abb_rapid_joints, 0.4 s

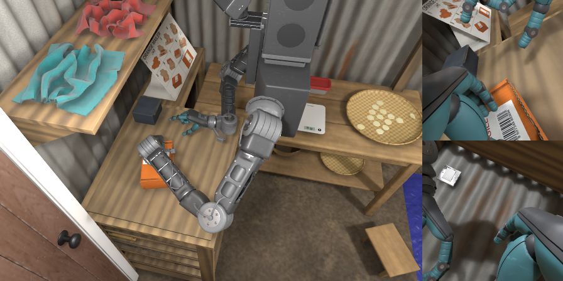R joints 34 16 -95 117 -61 -94 92, 394 80 174, 83 17 -54, 55 -8 83, 57, tips 15 -2 124, 15 95 125, 7 43 74, -10 40 66. L joints 24 53 -34 114 79 -68 -38, 451 187 104, 1 0 -100, -27 96 -1, 42, tips 14 -18 124, 21 -75 125, 4 -76 125, -13 -76 121. Torso joints 745. Base. Camera 73 895 1216, 13 -59 -80, -98 -19 -2
T_ROB_R: MoveAbsJ [34.5,16.3,-94.6,117.3,-61.2,-93.9,91.9], vmax, fine, tool0;
T_ROB_R: g_MoveTo 56.5;
T_ROB_R: Set_thumb [14.6,-2.1,124.3];
T_ROB_R: Set_index [15.0,95.5,125.4];
T_ROB_R: Set_middle [6.6,43.4,73.7];
T_ROB_R: Set_ring [-10.0,40.1,66.0];
T_ROB_L: MoveAbsJ [24.3,52.8,-34.0,113.8,78.9,-68.4,-37.5], vmax, fine, tool0;
T_ROB_L: g_MoveTo 42.4;
T_ROB_L: Set_thumb [14.4,-18.1,124.3];
T_ROB_L: Set_index [21.0,-75.1,125.3];
T_ROB_L: Set_middle [3.7,-75.9,125.3];
T_ROB_L: Set_ring [-12.5,-75.9,121.5];
Set_torso [745.1];
Set_base [0.0,0.0,0.0];

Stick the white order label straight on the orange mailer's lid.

T_ROB_R: MoveAbsJ [35.6,17.5,-94.9,119.3,-60.5,-94.8,91.5], vmax, fine, tool0;
T_ROB_R: g_MoveTo 57.0;
T_ROB_R: Set_thumb [14.7,-2.7,123.9];
T_ROB_R: Set_index [15.1,95.7,125.3];
T_ROB_R: Set_middle [6.5,43.4,73.8];
T_ROB_R: Set_ring [-10.0,40.1,66.1];
T_ROB_L: MoveAbsJ [20.6,54.1,-34.4,116.6,77.2,-65.6,-36.5], vmax, fine, tool0;
T_ROB_L: g_MoveTo 42.3;
T_ROB_L: Set_thumb [14.6,-18.0,124.3];
T_ROB_L: Set_index [21.0,-75.2,125.3];
T_ROB_L: Set_middle [3.7,-75.8,125.1];
T_ROB_L: Set_ring [-12.6,-76.0,121.4];
Set_base [0.1,0.0,0.0];
